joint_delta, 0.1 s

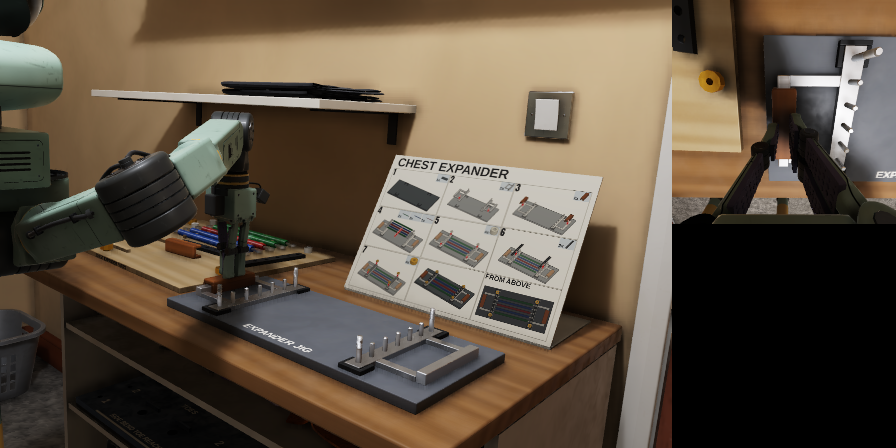R joints 94 106 -65 128 -62 99 39, 525 -146 60, 0 0 -100, -1 -100 0, 13. Torso joints 555. Base. Camera -177 -998 354, 75 64 -19, 66 -75 5

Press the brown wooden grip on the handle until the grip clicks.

R502502507497506503498500 B500500500
